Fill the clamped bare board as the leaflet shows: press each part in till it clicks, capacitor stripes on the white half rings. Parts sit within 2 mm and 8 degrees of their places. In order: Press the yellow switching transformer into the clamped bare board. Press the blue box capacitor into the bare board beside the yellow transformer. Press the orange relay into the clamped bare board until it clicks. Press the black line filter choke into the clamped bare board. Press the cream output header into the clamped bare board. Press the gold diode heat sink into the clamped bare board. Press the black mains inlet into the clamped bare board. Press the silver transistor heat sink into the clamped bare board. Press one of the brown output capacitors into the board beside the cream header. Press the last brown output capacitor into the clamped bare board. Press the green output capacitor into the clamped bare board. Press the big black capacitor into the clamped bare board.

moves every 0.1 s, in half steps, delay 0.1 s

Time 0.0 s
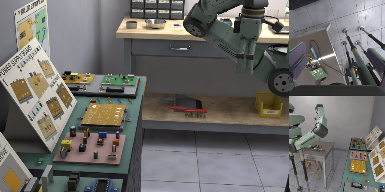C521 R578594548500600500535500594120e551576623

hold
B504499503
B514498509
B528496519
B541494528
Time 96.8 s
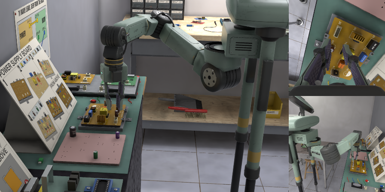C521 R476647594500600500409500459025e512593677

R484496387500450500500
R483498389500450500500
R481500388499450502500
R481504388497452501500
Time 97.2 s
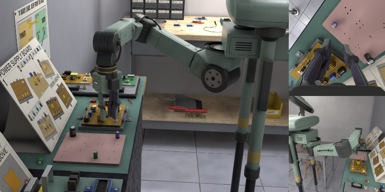C521 R473646570500600500429501429025e497593656

R483506389497452501500e451518401
R484508387499450502500e455522396
R483512393499454502500
R483514407497466501500
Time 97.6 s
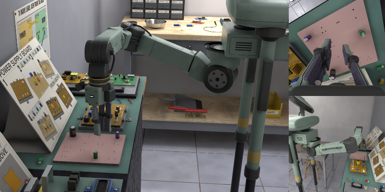C521 R470648547501600501458501409025e488597634

R487516423497476501500
R491518452
R496516476499496502500
R497508492
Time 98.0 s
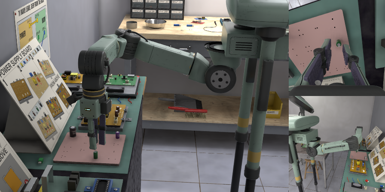C521 R468651535501600500468500405025e486599623

hold
hold
hold
R500508500
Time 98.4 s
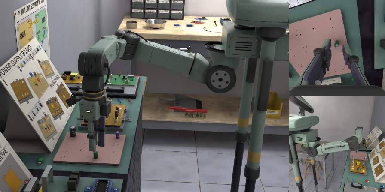C521 R468652535500600500468500405025e486600623

R500516500
R500524500
R500528500
R500524500
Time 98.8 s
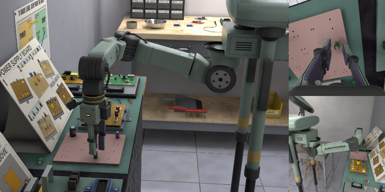C521 R468656535500600500468500405025e485601623

R500516500
R500508500
R502506501500500500475
hold
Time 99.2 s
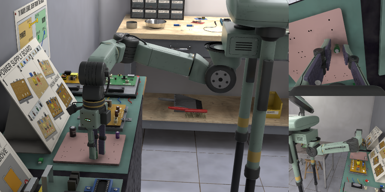C521 R468659535500600500468500405025e485603624

hold
hold
hold
hold
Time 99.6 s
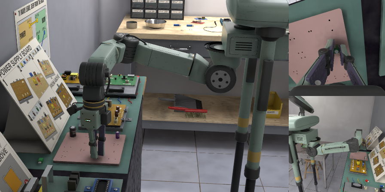C521 R468659535500600500468500405011e485603624

R500498500
R499488502
R499476506
R504462530500494500500
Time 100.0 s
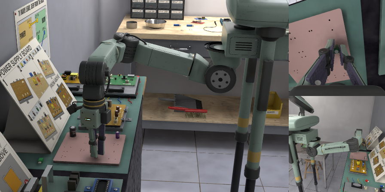C521 R468656535500600500468500405010e485601624

R508454554500484500500
R512454580500468500500
R513460592501454498500
R514468599501446498500e523508590
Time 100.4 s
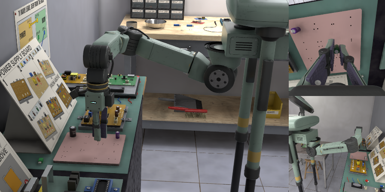C521 R470647550500600499489499401010e489598639

R513472601501444498500e525514589
R515476602501442498500e532510588
R515480602501442498500e546488587
R514484603503442499500e550492587
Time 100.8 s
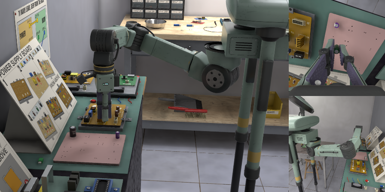C521 R473642572500600499531499405010e496599658

R514484603501444498500e556494585
R516490604501444498500e563496584
R515494606500444500500e572490579
R515498606502442501500e575496576
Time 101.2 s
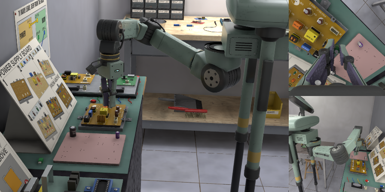C521 R476640594500600499566500425010e509598676

R513504605501442498500e578500571
R515514602501444498500e577510566
R514524599501448498500e580512561
R512536580500460500500e571510548
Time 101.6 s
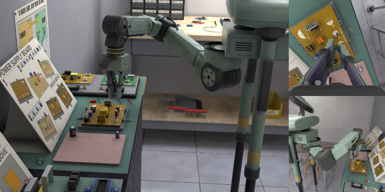C521 R479642615500600500590500457010e526600691

R508546559502474501500e550518534
R504540530502488501500e523518517
R501530512
R501514503
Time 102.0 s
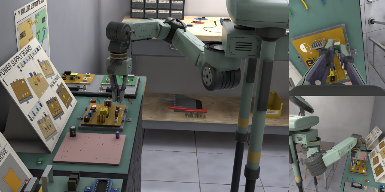C521 R480650623500600500595500468010e533603696

hold
hold
hold
R500504500500502500500
R500508500500504500500
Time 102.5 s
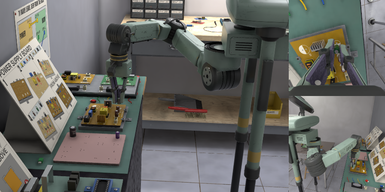C521 R480651624500600500595500467010e533603696

R500510500500504500500
R500512500
R500512500
R500512500
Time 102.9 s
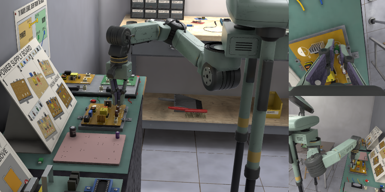C521 R480653624500600500594500466010e533604696

R500512500
R501512498
R501512498
R500514500
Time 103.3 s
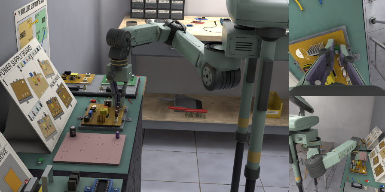C521 R480655624500600500594500466010e533605696

hold
R500510500
R500504500
R500496500
R500494500
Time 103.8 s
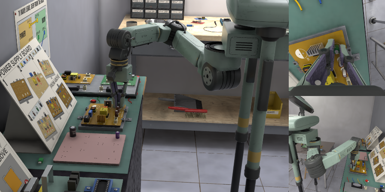C521 R480655624500600500594500466010e533605696

hold
hold
R500500500
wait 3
R500500500500500500510
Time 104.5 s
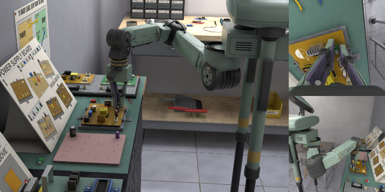C521 R480655624500600500594500466010e533605696

hold
hold
hold
R500494500
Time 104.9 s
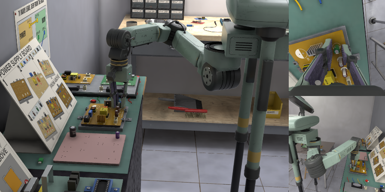C521 R480655624500600500594500466020e533605696

R500480500
R495466491500500500513
R480460471
R464462448
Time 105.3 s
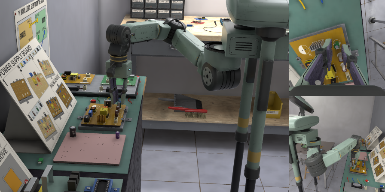C521 R479649621500600500594500466025e531602694

R450474427501498498500
R442486416
R438494410
R439496408
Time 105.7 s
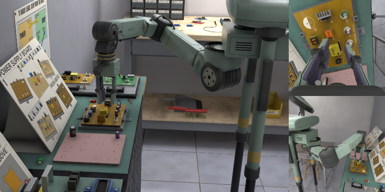C521 R467645604501600500594499466033e514597680

R439500408499498502500
R440502411
R438506410
R439510413
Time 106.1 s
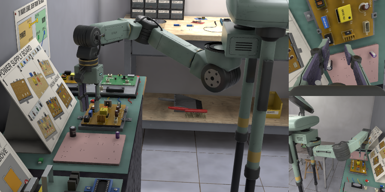C521 R454645585501600500594499467033e499596662

R447512423499498502500
R458514439
R472516461
R484514482
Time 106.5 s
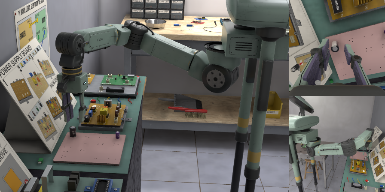C521 R446648572502600501595499468033e492597648

R494508495
R498504499
hold
hold
R500508500
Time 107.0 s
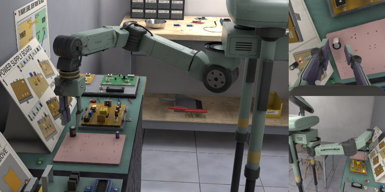C521 R445649571501600500595499468033e491598648

R498518499
R498528499
R500534500
R500528500
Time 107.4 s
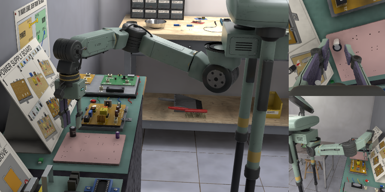C521 R445653571501600500595499468033e491600648

R499518502
R500508500
R500506500500500500476
hold
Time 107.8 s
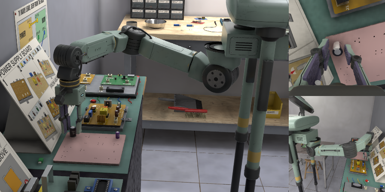C521 R445657571501600500595499468033e491602648

hold
hold
hold
R500500500
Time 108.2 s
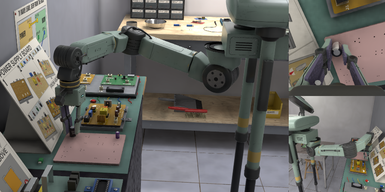C521 R445657571501600500595499468020e491602648

R500498500
R500488500
R500476504500498500500
R505460522500484500500
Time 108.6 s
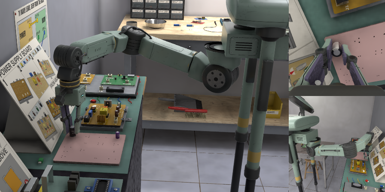C521 R445656571501600500595499468020e491601648

R511450543500466500500
R517450567500442500500
R521460584500424500500
R521474593500416500500
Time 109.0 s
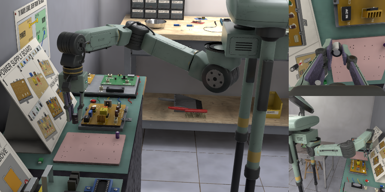C521 R447646582500600500600500499020e497598659

R523482599501412498500
R524488601501412498500e551504572
R524494601501414498500e557496568
R525498599501414498500e560498565
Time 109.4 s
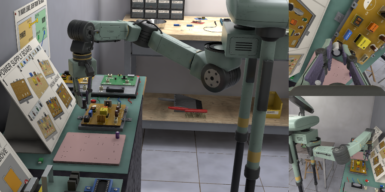C521 R452642602499600500581501559020e508599675

R524502597501416498500e561498559
R520508586501430498500e557504553
R517512569500452500500
R511514547500474500500
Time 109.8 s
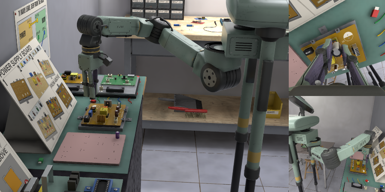C521 R457643622500600500539500592020e519601686

R505514527502490501500
R502508510
hold
hold
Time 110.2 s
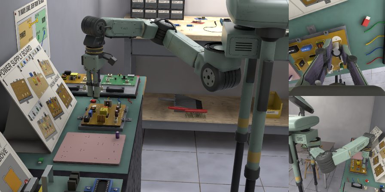C521 R458645627499600500532500595020e522602688

R500512500
R498522499
R498530499
R500530500
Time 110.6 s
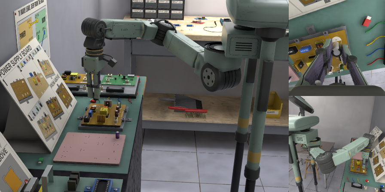C521 R458648626500600500532500595020e521604689

R500524500
R500516500
R500514500
R500514500
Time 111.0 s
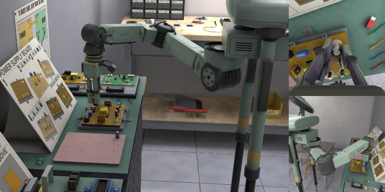C521 R458653626500600501532500595020e521606689

R500512500
R500514500
hold
hold
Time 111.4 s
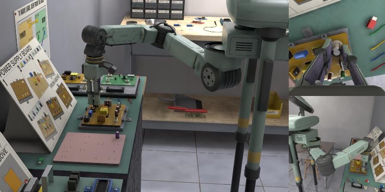C521 R458654626499600500532500595020e521607689

R500504500
R500496500
R500494500
hold
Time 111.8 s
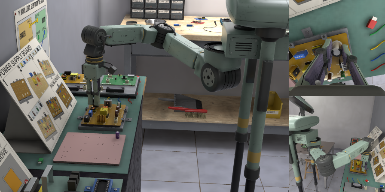C521 R458654626499600500532500595020e521607689

hold
R500500500
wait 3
R500500500500500500510
hold
hold
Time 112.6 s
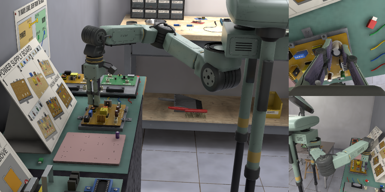C521 R458654626499600500532500595023e521607689

hold
R500494500
R500482500
R500464500500500500540
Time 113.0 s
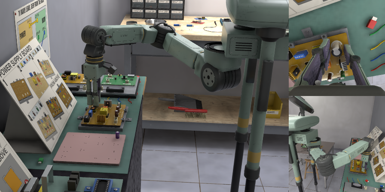C521 R458653626499600500532500595030e521606689

R501444498501500498540
R509426491501500498540
R523420473500500500540
R538426456500500500540
